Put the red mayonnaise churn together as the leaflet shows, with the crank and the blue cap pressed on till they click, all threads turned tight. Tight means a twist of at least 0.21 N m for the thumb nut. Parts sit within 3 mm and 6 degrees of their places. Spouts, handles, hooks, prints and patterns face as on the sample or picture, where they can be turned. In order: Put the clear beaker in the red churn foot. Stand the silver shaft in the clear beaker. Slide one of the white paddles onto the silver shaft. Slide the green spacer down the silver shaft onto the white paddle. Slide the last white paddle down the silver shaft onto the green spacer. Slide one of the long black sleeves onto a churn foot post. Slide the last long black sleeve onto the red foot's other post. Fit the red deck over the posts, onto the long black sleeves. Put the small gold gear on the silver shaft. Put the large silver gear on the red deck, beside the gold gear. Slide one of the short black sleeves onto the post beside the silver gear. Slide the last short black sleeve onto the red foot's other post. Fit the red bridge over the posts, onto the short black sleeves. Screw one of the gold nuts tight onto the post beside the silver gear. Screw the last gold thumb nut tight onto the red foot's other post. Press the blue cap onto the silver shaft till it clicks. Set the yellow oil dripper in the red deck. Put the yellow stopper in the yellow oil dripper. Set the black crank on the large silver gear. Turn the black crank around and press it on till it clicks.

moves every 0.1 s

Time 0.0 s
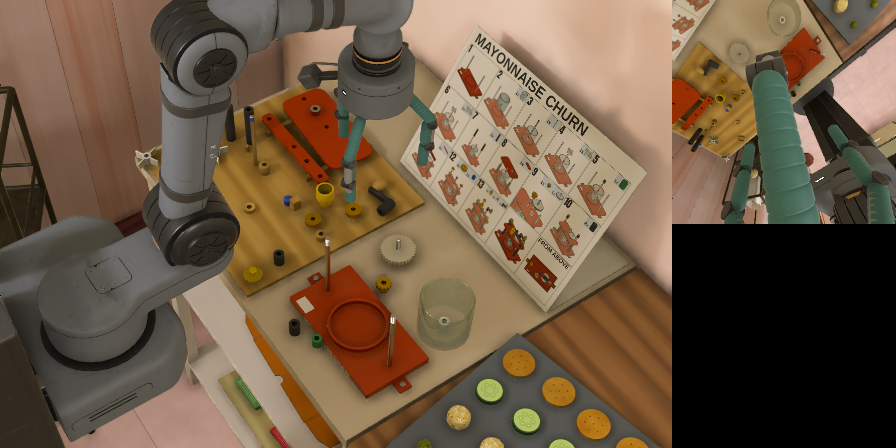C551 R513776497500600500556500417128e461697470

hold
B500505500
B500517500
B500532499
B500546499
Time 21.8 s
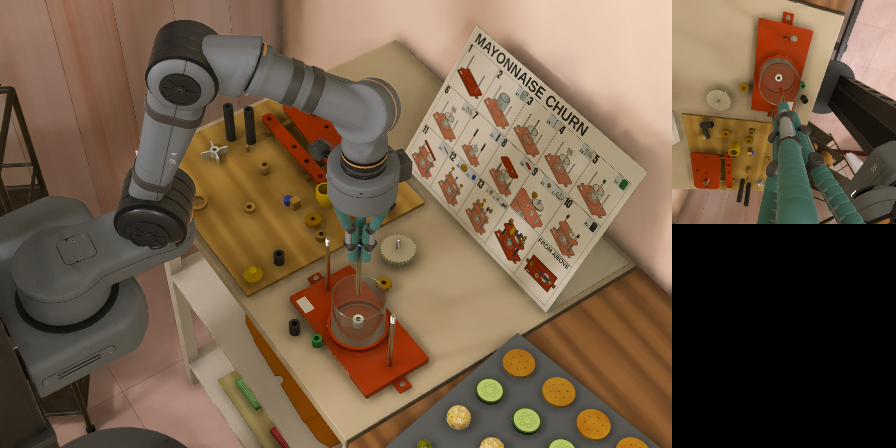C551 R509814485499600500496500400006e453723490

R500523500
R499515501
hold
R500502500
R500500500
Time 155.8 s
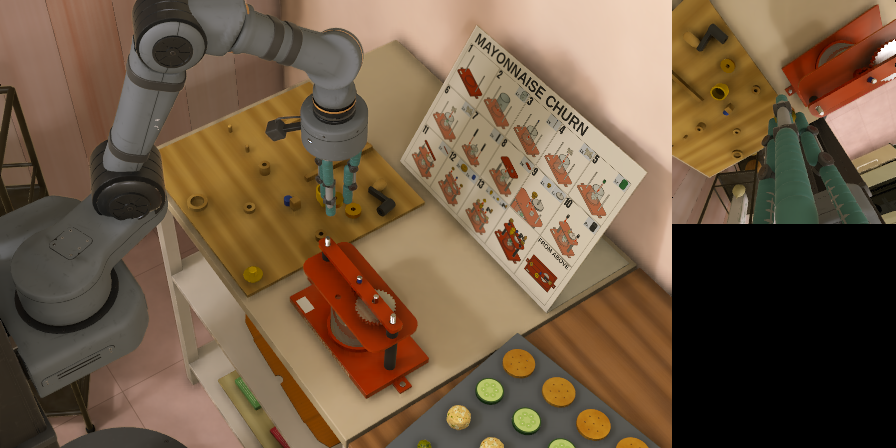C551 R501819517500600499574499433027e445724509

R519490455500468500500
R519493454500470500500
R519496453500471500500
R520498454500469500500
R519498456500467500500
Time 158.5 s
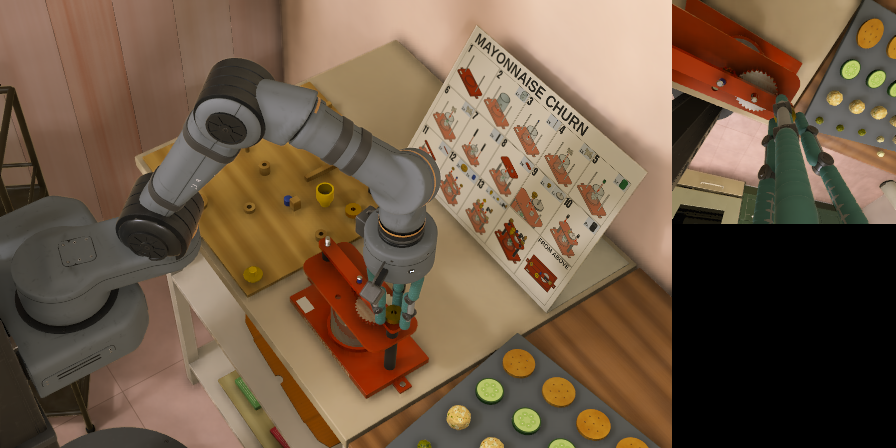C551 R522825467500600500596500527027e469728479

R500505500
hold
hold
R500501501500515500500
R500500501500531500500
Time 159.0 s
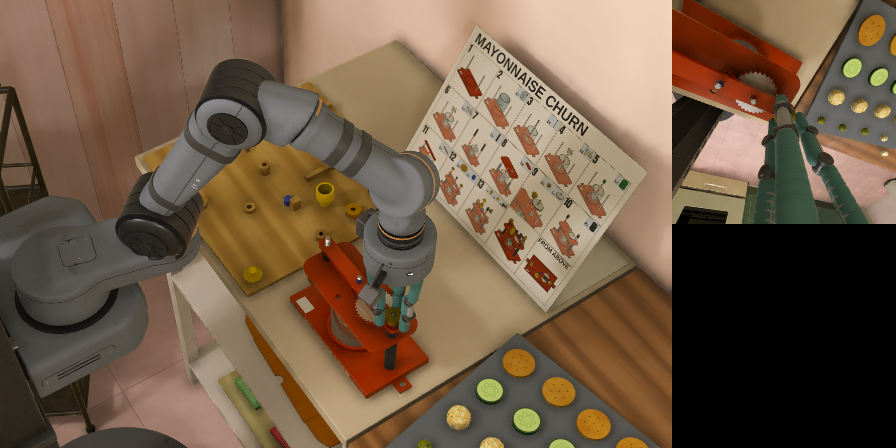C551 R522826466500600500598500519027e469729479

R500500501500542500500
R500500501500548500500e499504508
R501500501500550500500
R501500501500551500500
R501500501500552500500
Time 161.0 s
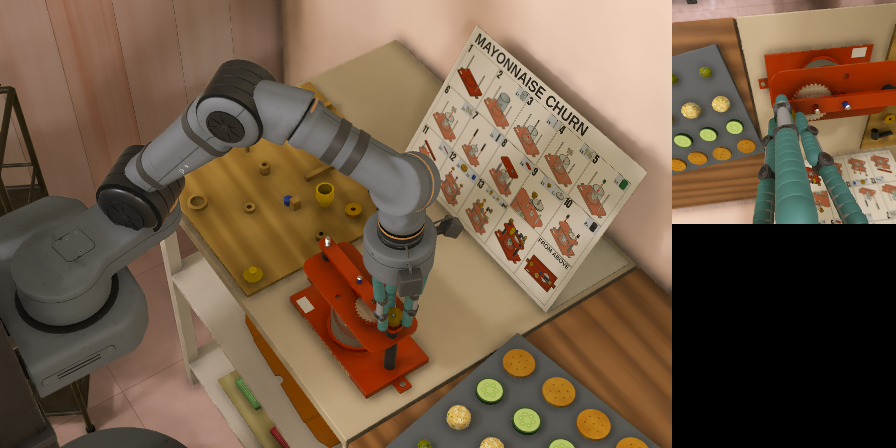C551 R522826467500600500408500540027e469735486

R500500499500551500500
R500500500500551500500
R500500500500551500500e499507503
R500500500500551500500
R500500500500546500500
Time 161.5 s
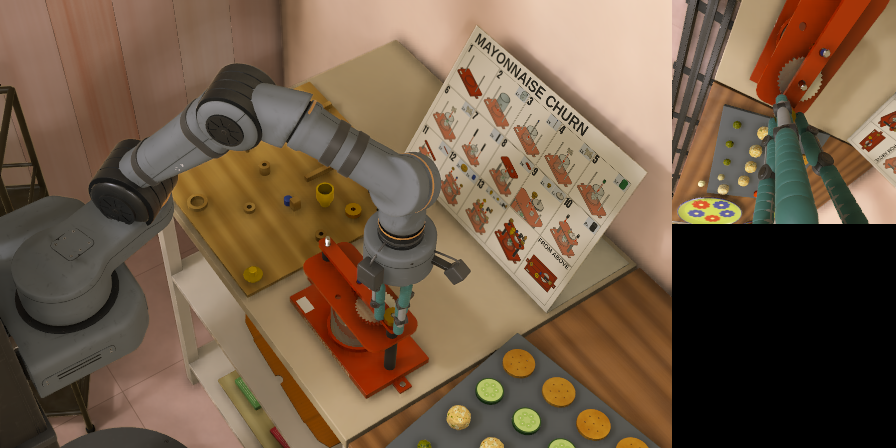C551 R522826467500600500479500598027e468737487

R500500500500537500500
R500500500500521500500
hold
hold
hold
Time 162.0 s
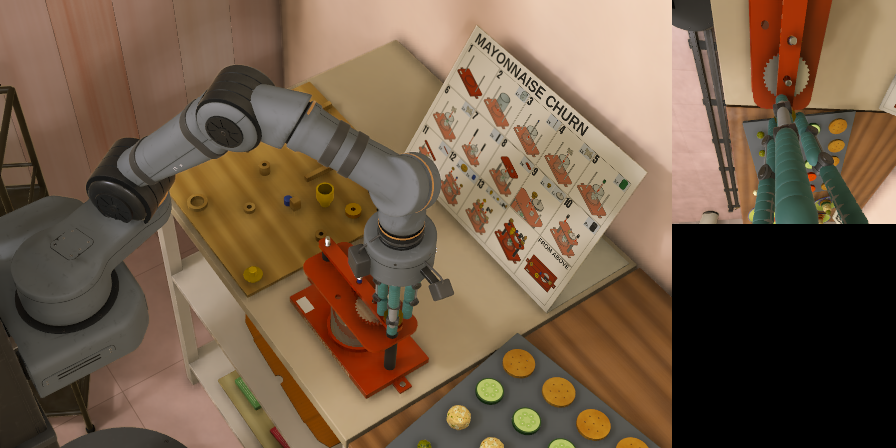C551 R522827467500600500514500599027e468738487

R500500500500500500510
R500500500500500500508
hold
hold
hold
hold
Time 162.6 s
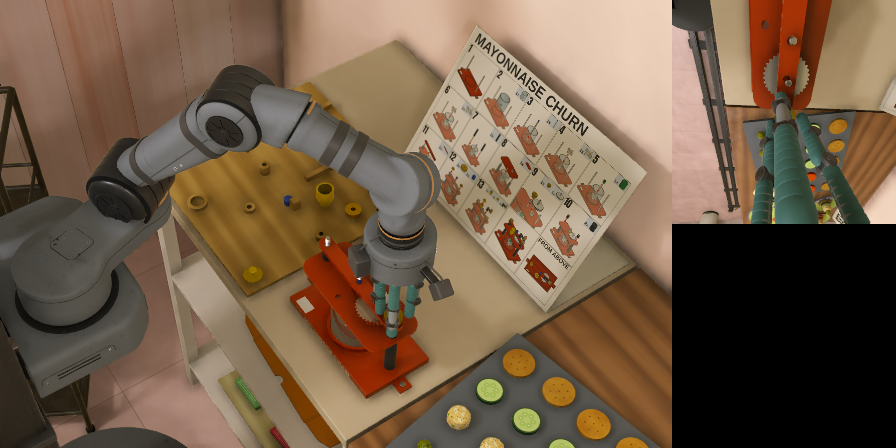C551 R522827467500600500515500599035e468738487

R500500500500485500500
R500500500500469500500
R500500500500457500500
R500500500500451500500
R499500500500449500500
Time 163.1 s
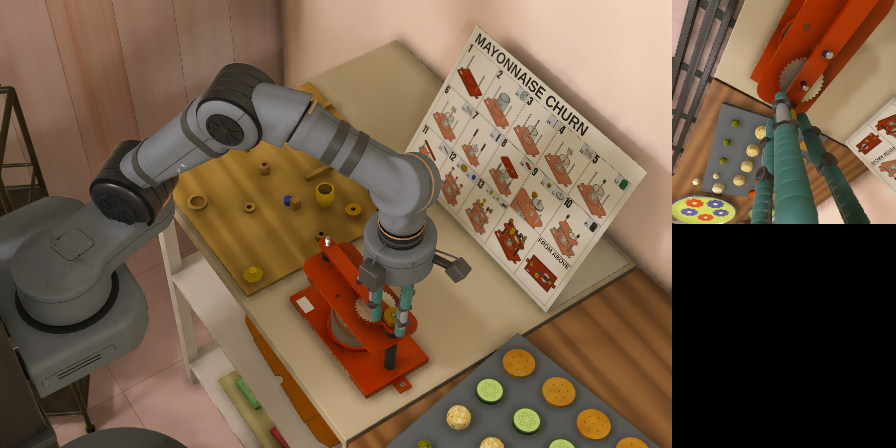C551 R522827467500600500458500591035e469737487

R500500500500448500500
R500500500500448500500
R500500500500447500500
R500500500500448500500
R500500500500448500500
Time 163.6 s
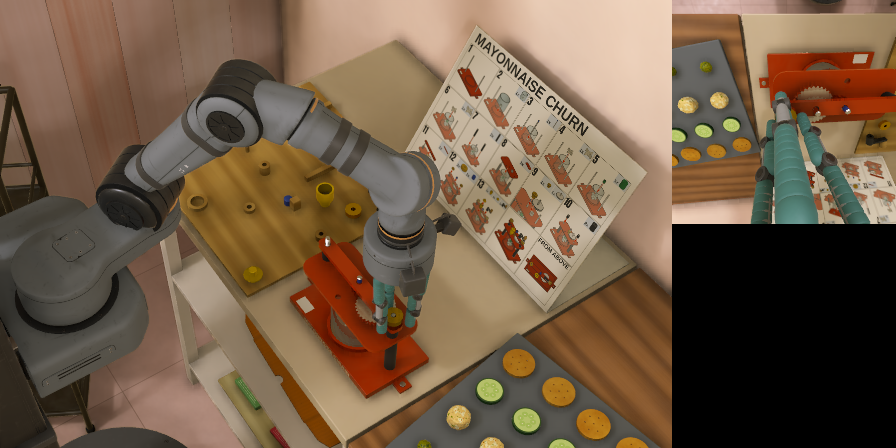C551 R522827467500600499401500515035e469734486

R500499500500448500500
R500500500500448500500
R500500500500448500500
R500500500500448501500
R500500500500448501500
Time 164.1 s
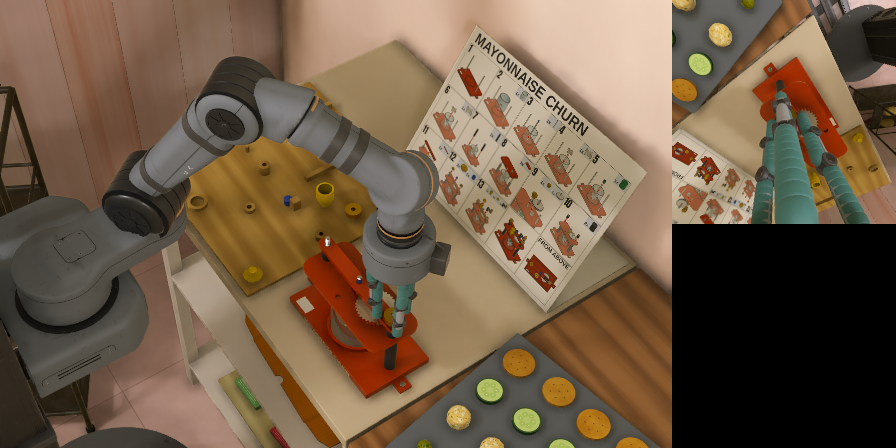C551 R522826467500600499432499427035e469732485

R500500500501447500500
R500500499501448500500e500499498
R500500500500448500500
R500500501500448500500
R500500500500447500500
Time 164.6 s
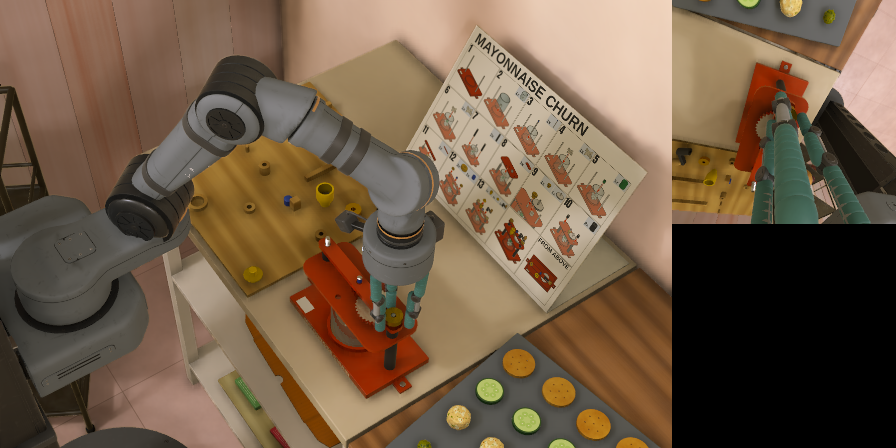C551 R522826467500600499522499403035e469731484

R500500499500448500500
R501499500500448500500
R500500501500448500500
R500500501500448500500
R500500500500448500500
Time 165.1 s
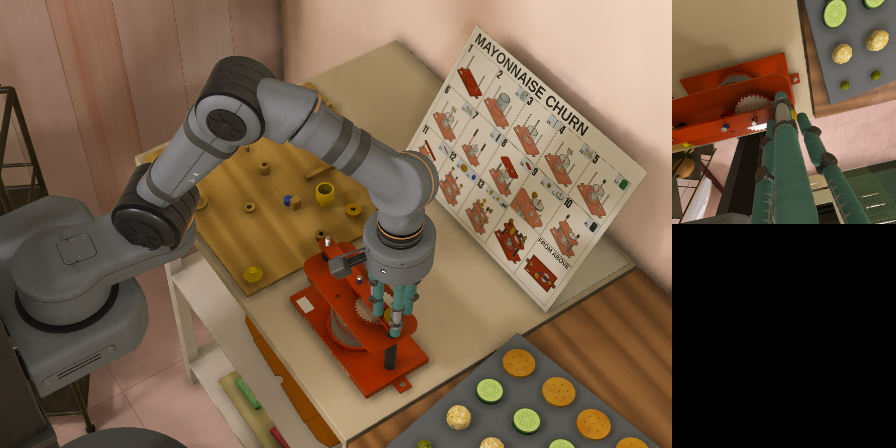C551 R522826467500600500593499464035e469729481

R500500500500449500500
R499500500500454500500
R500500500500463500500
R500500500500478500500
hold
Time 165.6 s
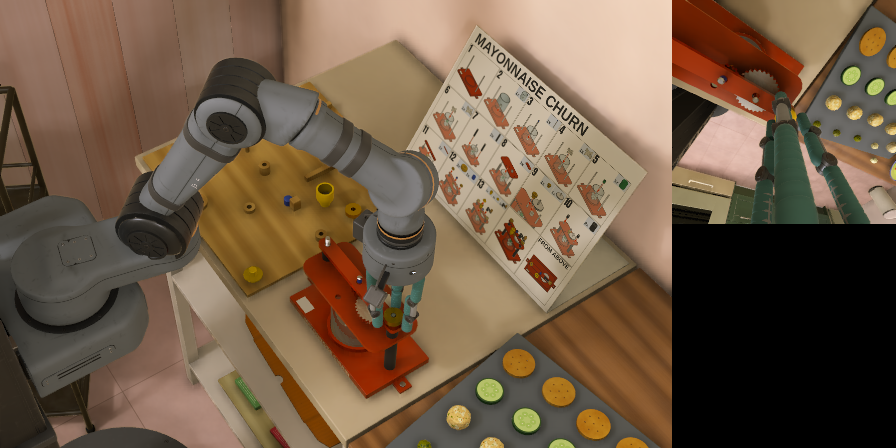C551 R522826467500600500593500536035e469728479

hold
hold
R500500500500500500484
hold
hold
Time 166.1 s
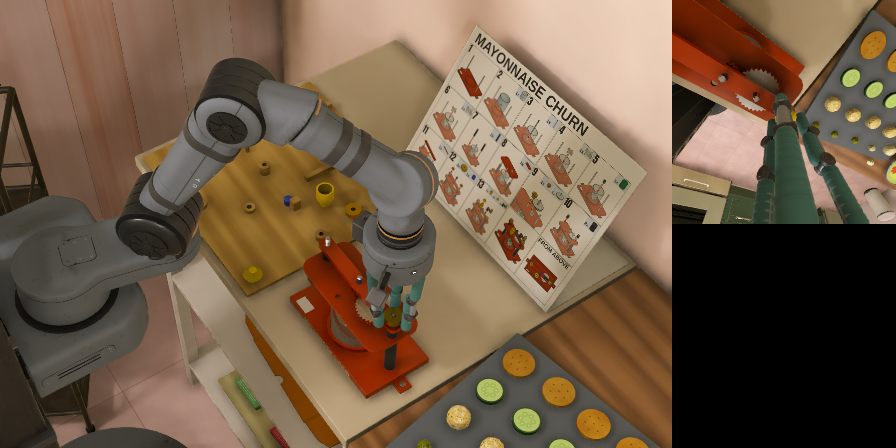C551 R522826467500600500593500537029e469728479

hold
hold
hold
hold
hold
R501499501500516500500
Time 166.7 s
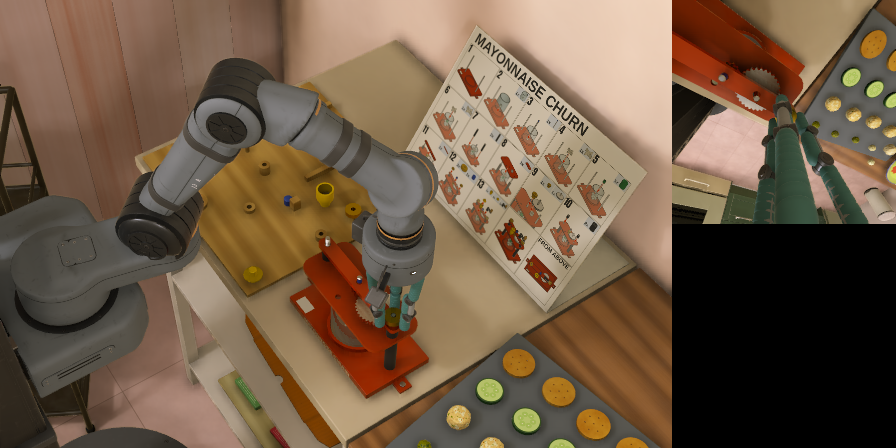C551 R522826467500600500593500537027e469728479

R501500501500533500500
R501500500500545500500
R501500500500551500500
R501500500500554500500
R501500500500555500500e500505507
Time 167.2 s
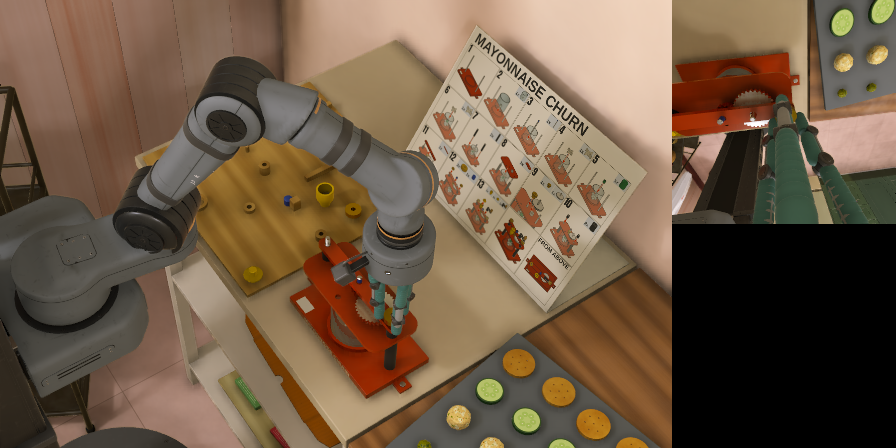C551 R522826467500600500591500459027e469729481

R501500500500555500500
R501500500500555500500
R501500500500554500500
R500500500500555500500
R500500500500554500500
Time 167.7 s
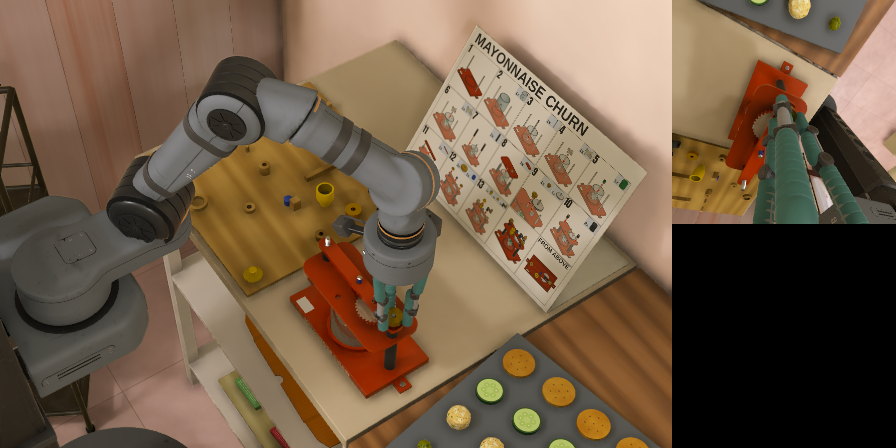C551 R522826467500600499513499401027e469731484

R500500500500554500500
R500500500500554500500
R500500500500554500500
R500500500500554500500
R499500500500554500500
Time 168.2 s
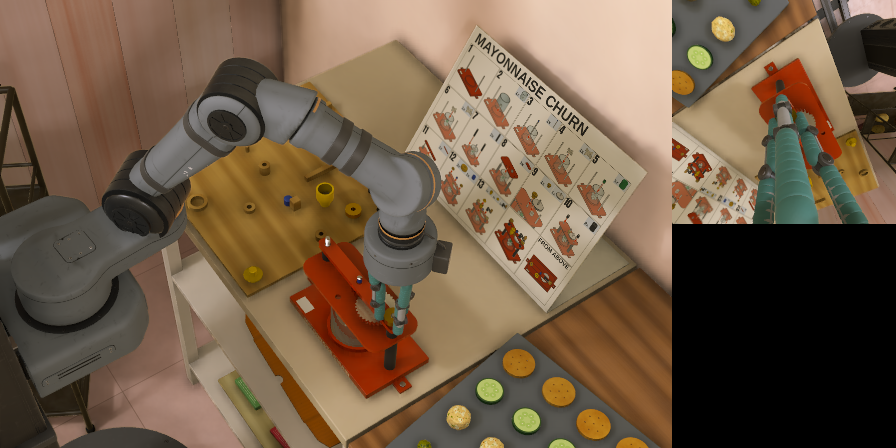C551 R522827467500600499423499436027e469733485

R499500500500554500500
R499500500500555500500
R499500500500554500500
R499500501500554500500
R499500501500554500500
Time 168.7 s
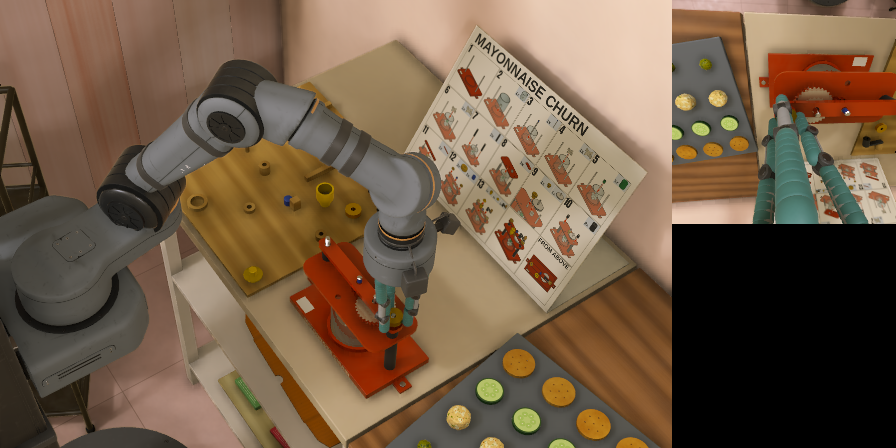C551 R522827467500600500405500531027e469735486

R500500501500554500500e498507504
R500500501500554500500
R500500501500554500500
R500500501500554500500
R500500501500553500500
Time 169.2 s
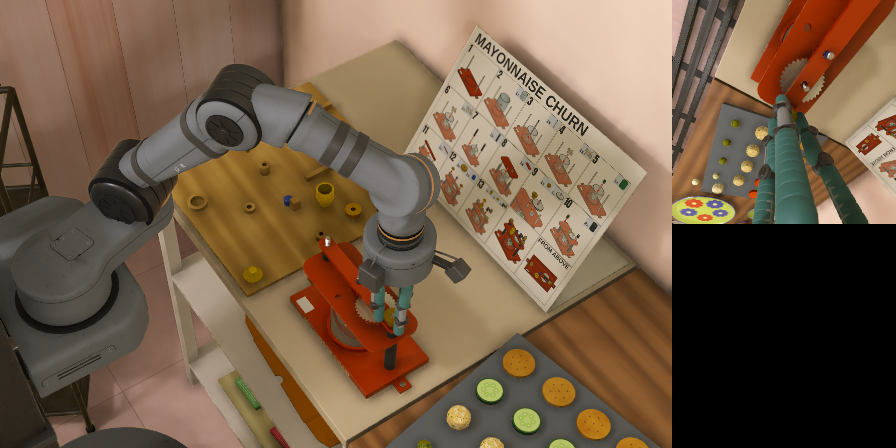C551 R522827466500600500475500597027e468737487

R500500501500547500500
R500500501500539500500
R500500501500523500500
hold
hold
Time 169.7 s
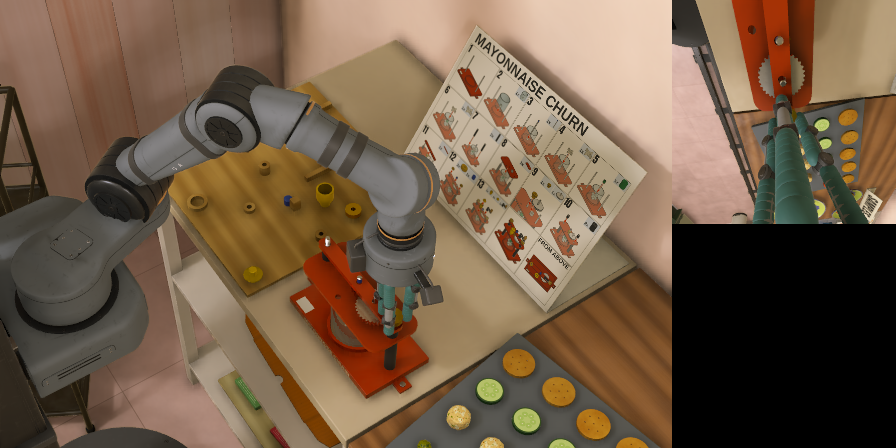C551 R522827467500600500531500595027e468738487

hold
R501500501500500500510
R501500501500500500508
hold
R500500499
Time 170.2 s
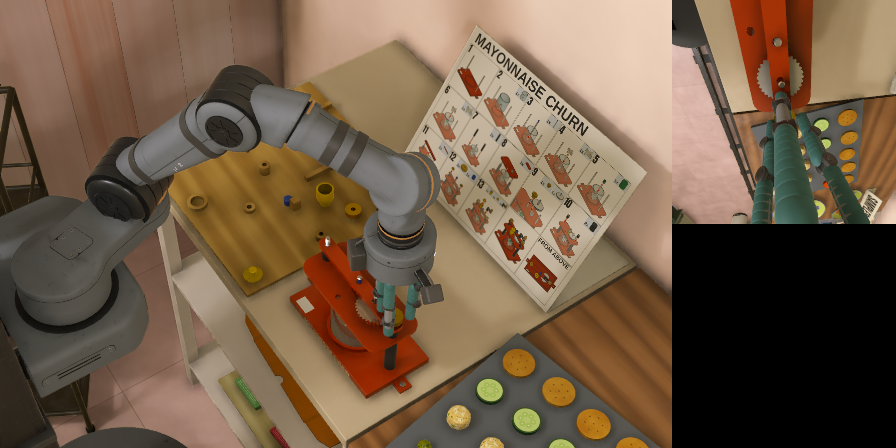C551 R522827467500600500531500595035e468738487

hold
hold
hold
R500500500500484500500
R500500500500467500500
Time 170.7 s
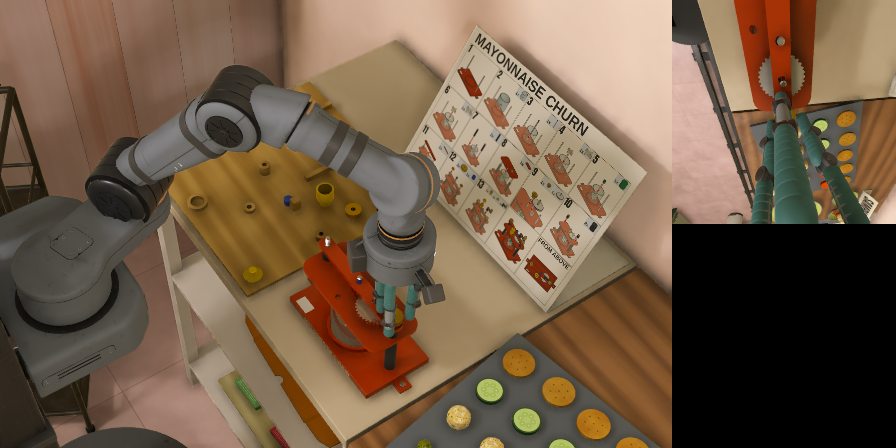C551 R522827467500600500523500597035e468738487

R500500500500456500500
R500500500500450500500
R500500500500446500500
R500500499500446500500
R500500500500446500500
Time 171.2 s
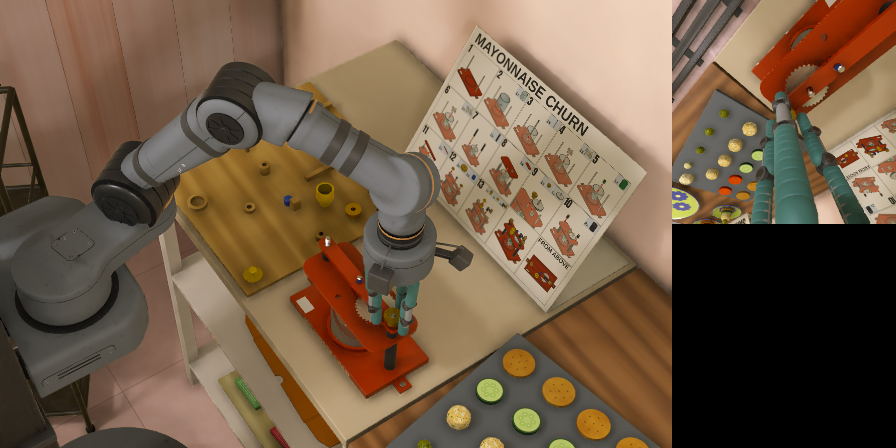C551 R522827467500600499436500577035e469736487

R500499500500446500500
R500500500500446500500
R500500500500446500500
R500500500500446500500
R500500500500446500500
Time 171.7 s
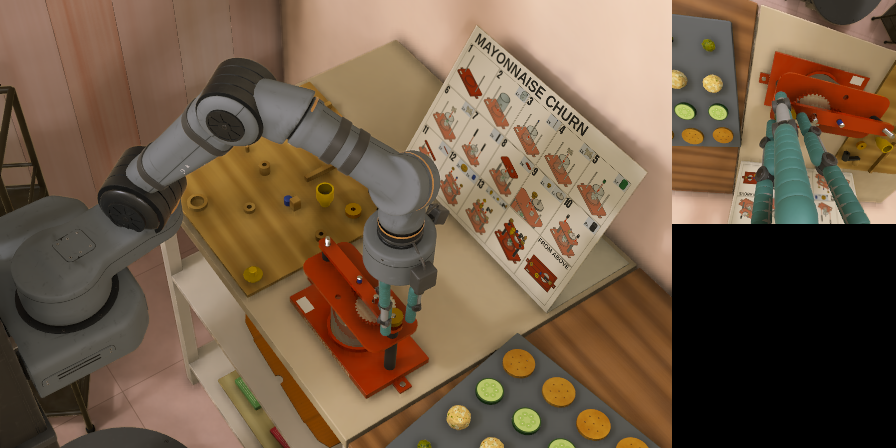C551 R522827467500600499401500487035e469734486

R500500499500446500500
R500500500500446501500
R500500500500446501500e501500499
R500500500500446500500
R500500500501446500500
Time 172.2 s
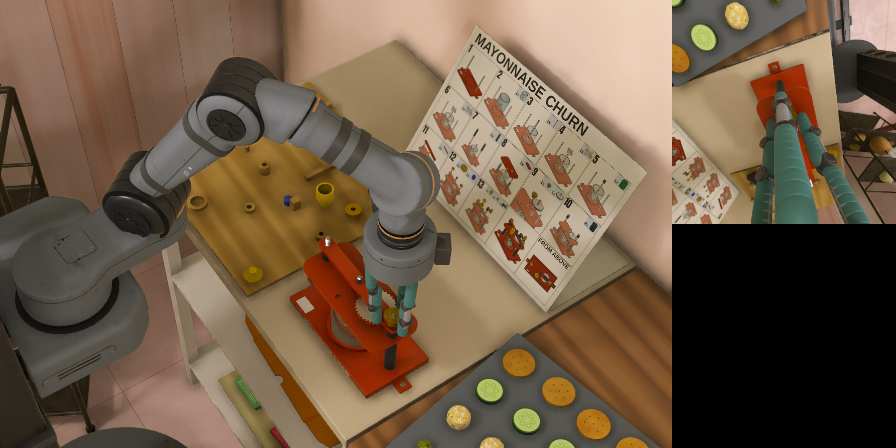C551 R522827467500600499458499409035e469732485

R500500500500446500500
R501500499500446500500
R500500500500446501500
R500500501500447501500
R500500500500446500500
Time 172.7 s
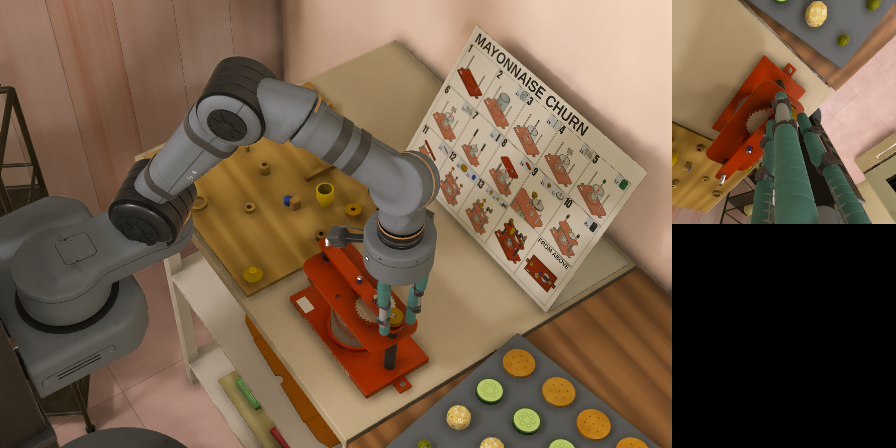C551 R522827467500600499554499416035e469731483

R500500500500446500500
R500499500500446500500
R500500500500446500500
R500500500500447500500
R500500500500453501500
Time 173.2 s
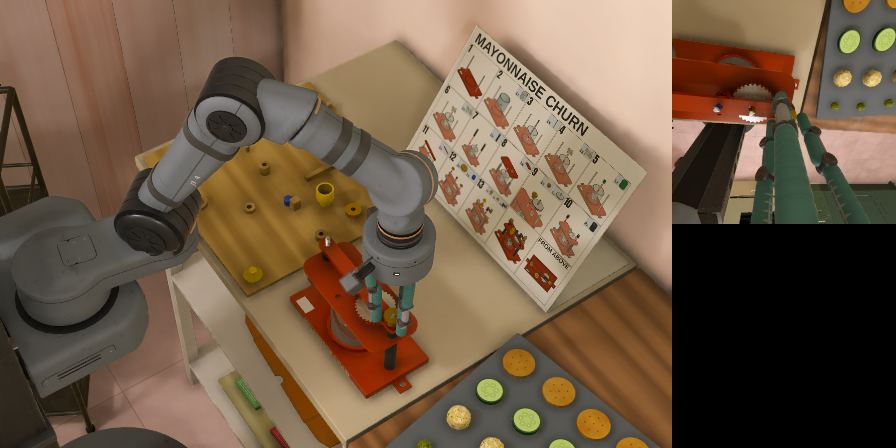C551 R522827467501600499600499501035e469729480

R500500500500461500500e501500499
R500500500500477500500
hold
hold
hold
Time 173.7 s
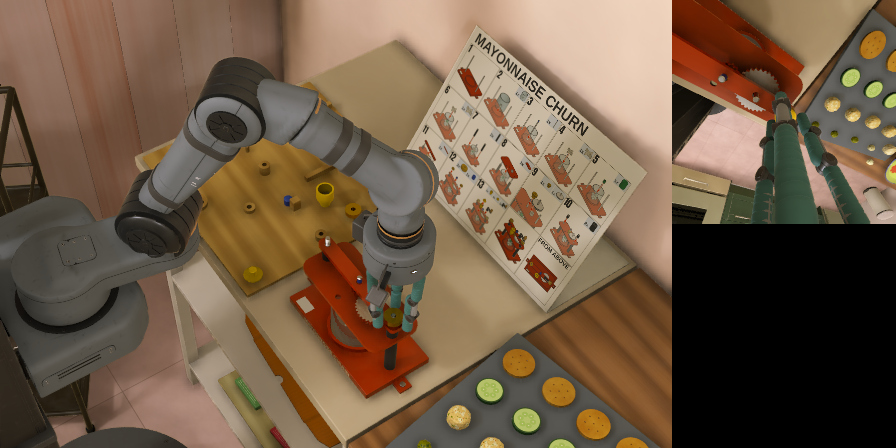C551 R522826467500600499593500537035e469729480

R500500500500500500484
hold
hold
hold
hold
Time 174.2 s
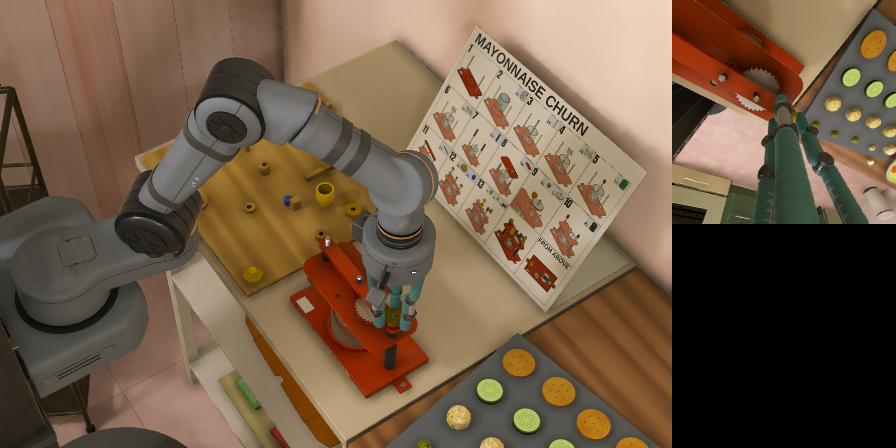C551 R522826467500600499593500537028e469729480

hold
hold
hold
R501500500500516500500
R501500500500533500500
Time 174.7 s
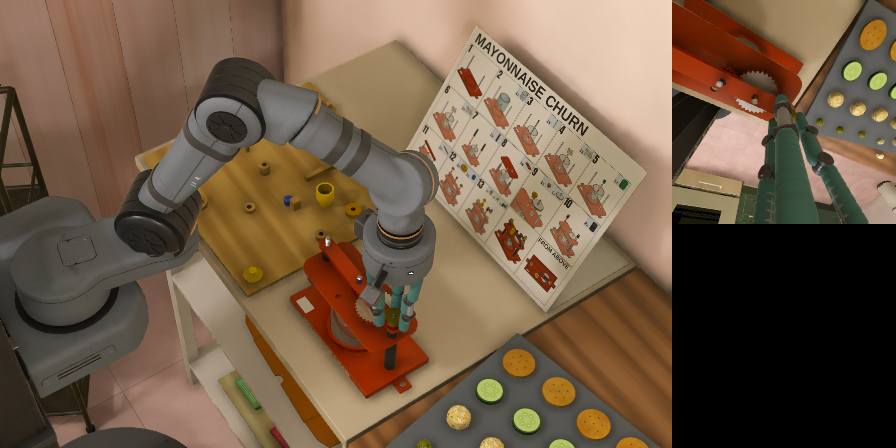C551 R522826467500600499598500522027e469729480

R501500500500545500500
R501500500500551500500
R501500500500553500500
R501500500500553500500
R500500500500554499500
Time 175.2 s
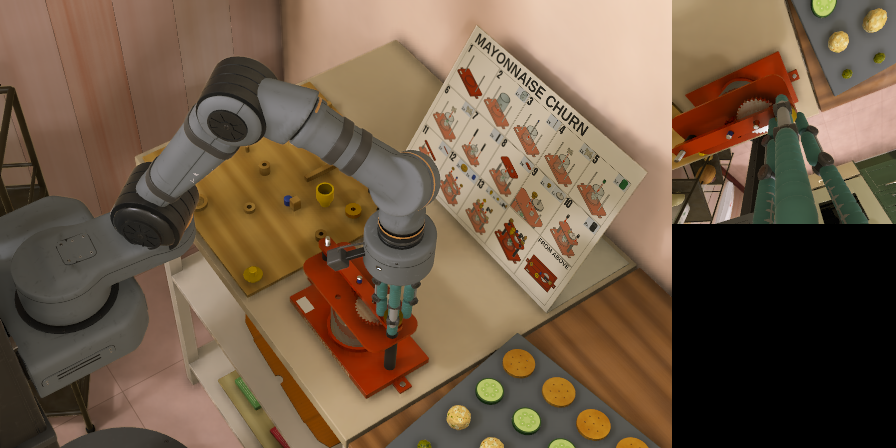C551 R522827467500600499575500433027e469730482

R500500500500554499500
R500500500500554500500
R500500500500554500500
R500500500500554500500
R500500500500554500500
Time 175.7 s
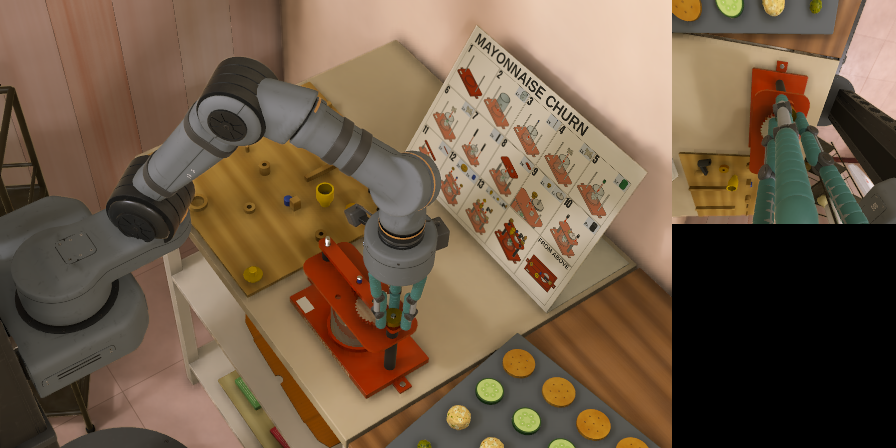C551 R522827467500600499483499401027e469732484

R500500500500554500500
R500500500500554500500
R500500500500554500500
R499500500500554500500
R499500501500554500500
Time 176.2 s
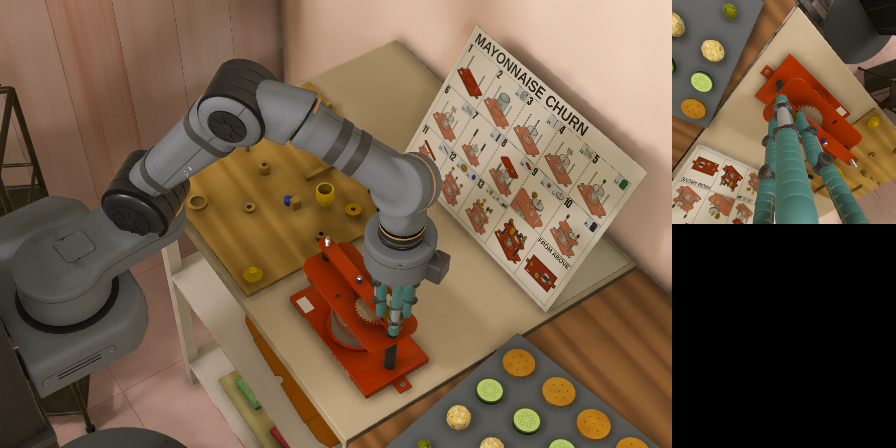C551 R522827467499600500408499461027e469733485

R499500501500554500500e498506505
R500500501500554500500
R500500501500554500500
R500500501499554500500
R500500501499554500500
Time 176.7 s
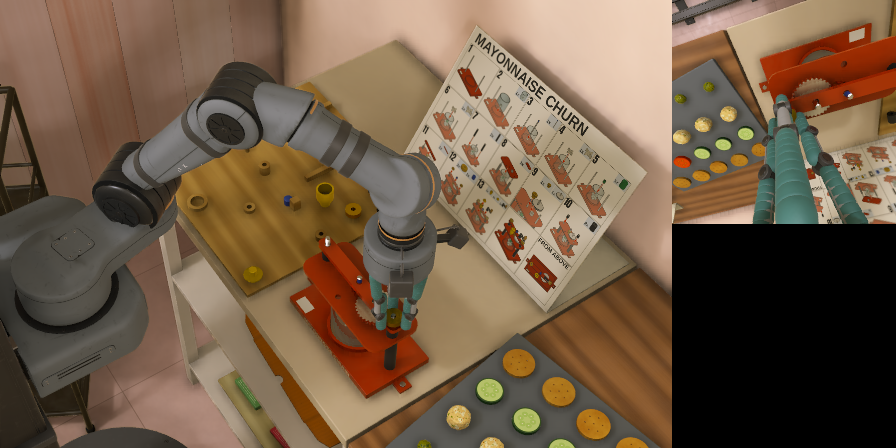C551 R522827466500600500418500558027e469736486

R500500501500554500500
R500500501500554500500
R500500501500554500500
R500500501500553500500
R500500501500547500500
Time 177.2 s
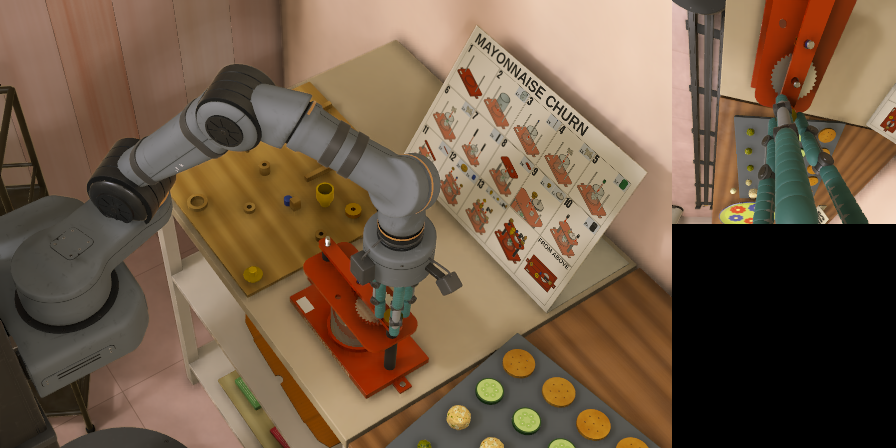C551 R522827467500600500503500600027e468738487

R501500501500538500500
R501500501500523500500
hold
hold
hold
R501500501500500500510
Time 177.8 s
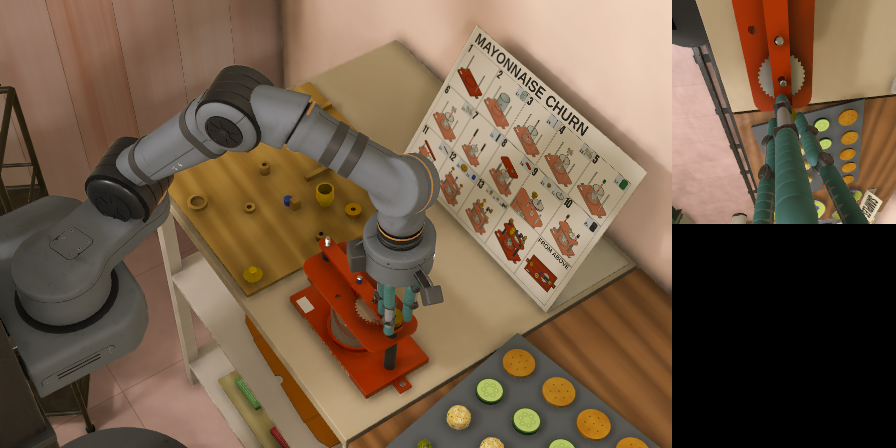C551 R522827467500600500531500595027e468738487

R501500501500500500507
R501500501500499500500
hold
hold
hold
hold
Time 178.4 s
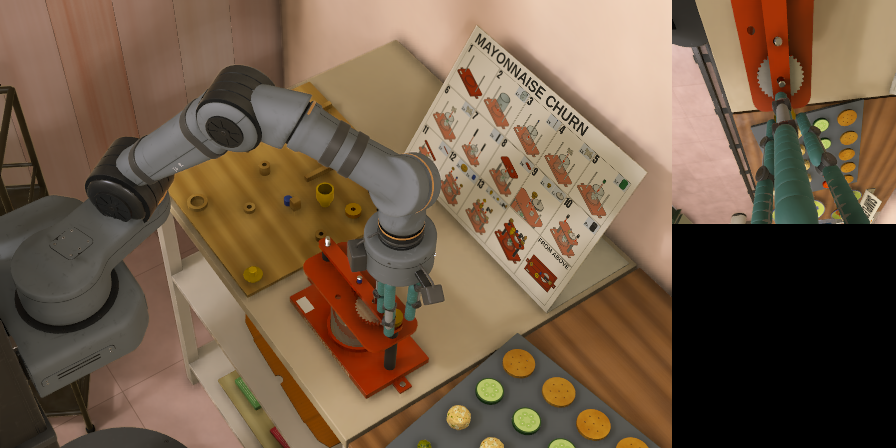C551 R522827467500600500531500595034e468738487

R499500500500484500500
R499500500500467500500
R500500500500456500500
R500500499500450500500
R500500500500447500500
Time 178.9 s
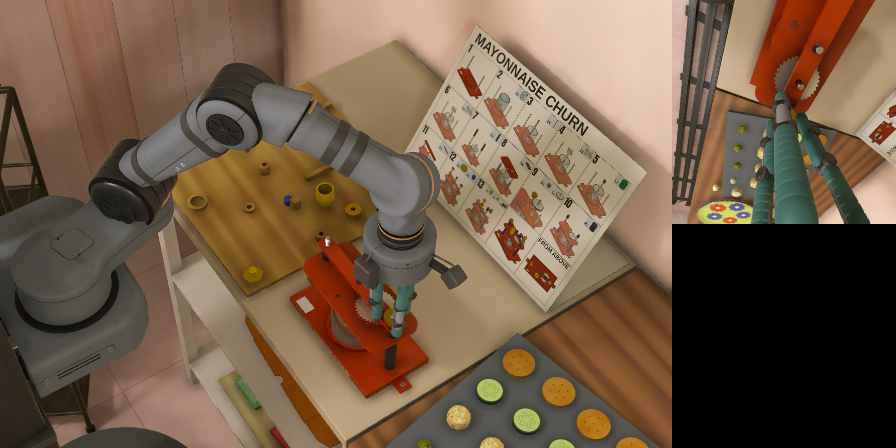C551 R522827467500600500481500598034e468737487

R500500500500446500500
R500500500500446500500
R500500500500446500500
R500500500500446500500
R500500500500446500500e501500499
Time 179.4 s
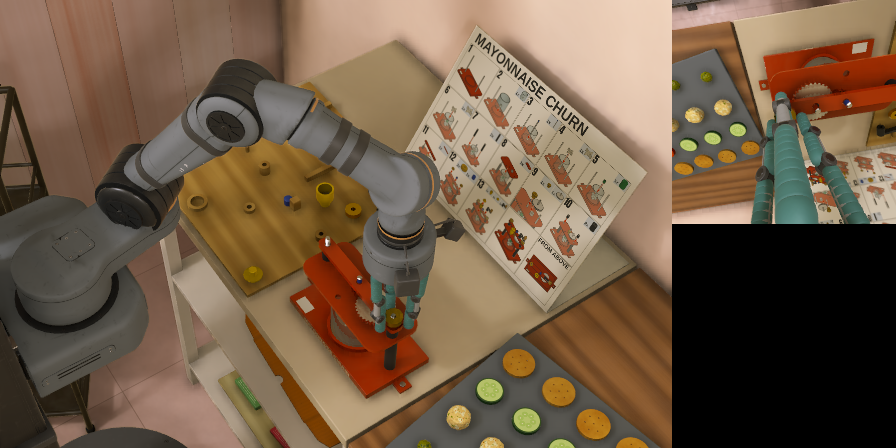C551 R522827467500600499407500537034e469735486

R501500499501446500500
R500500500501446500500
R500500500500446500500
R500500500500446500500
R500500500500446500500
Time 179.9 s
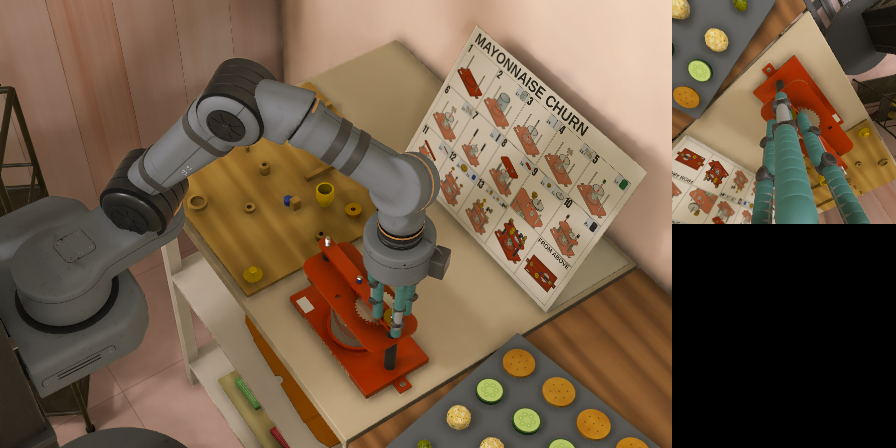C551 R522827467500600499426500433034e469733485

R500500499500446500500
R500500500500447500500
R500500500500447500500
R500500500500446500500
R500500500500446500500
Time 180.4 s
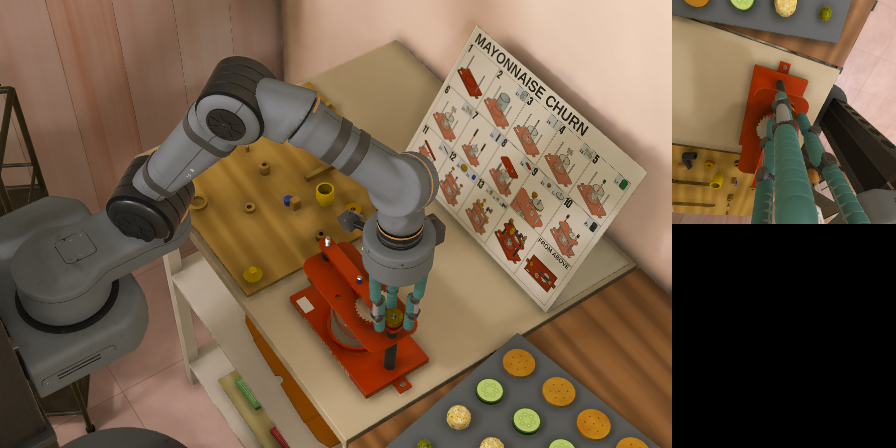C551 R522827467500600499518499402034e469731483

R500500500500446500500
R500500500500446501500
R500500500500446501500
R500500500500446500500
R500499500500446500500e499499499
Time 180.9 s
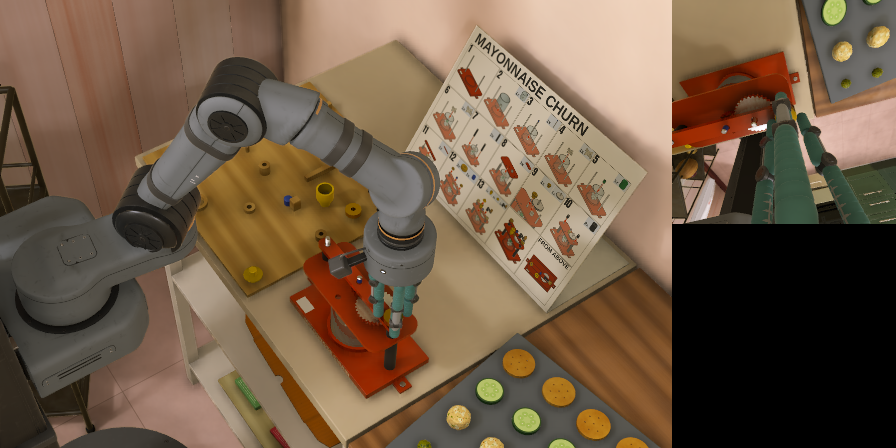C551 R522827467500600499593500462034e469729481

R500499500500447500500
R500500501500453500500
R500501500500461500500
R500500499500478500500
R500500500500493500500
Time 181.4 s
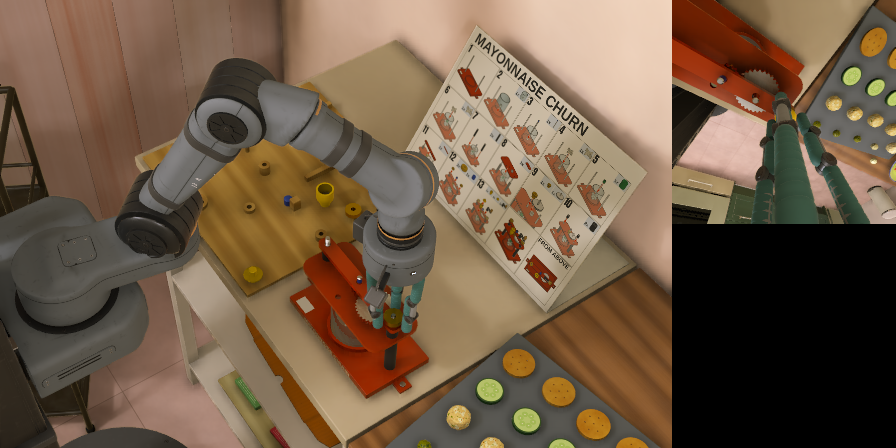C551 R522827467500600500593500536034e469729480

R500500501500499500500
hold
R500500500500500500484
hold
hold
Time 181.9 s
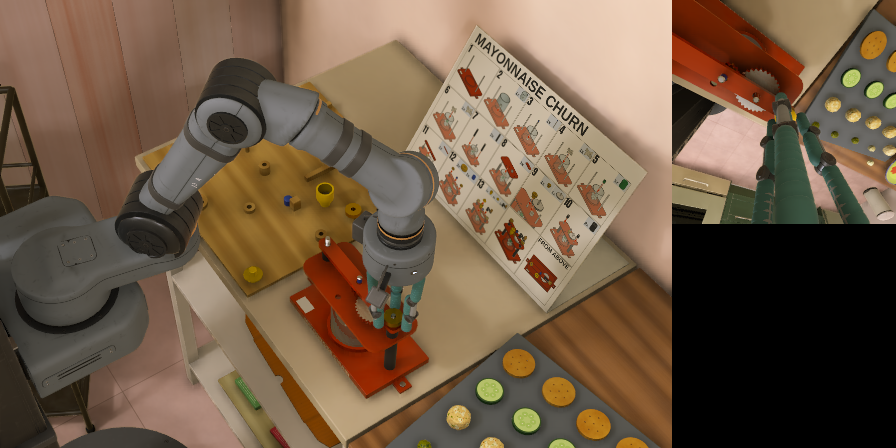C551 R522827467500600500593500537030e469729480

hold
hold
hold
hold
hold
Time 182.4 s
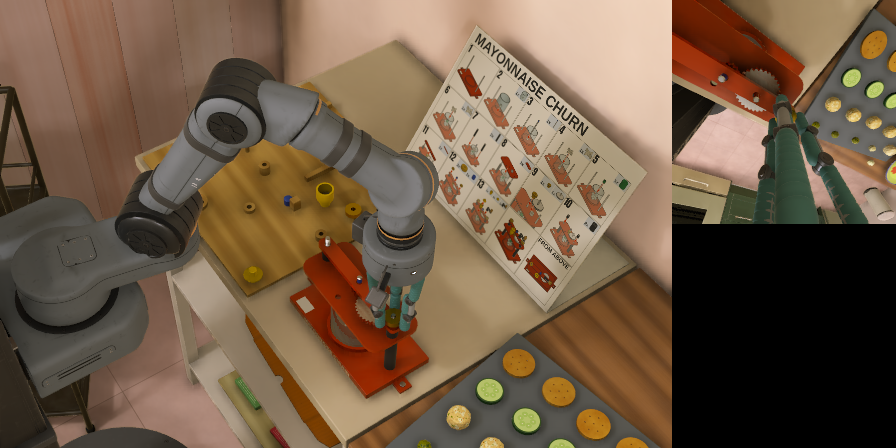C551 R522827467500600500593500537027e469729480

R501500500500516500500
R501500500500533500500
R501500500500544500500
R500500500500550500500
R500500500500554500500
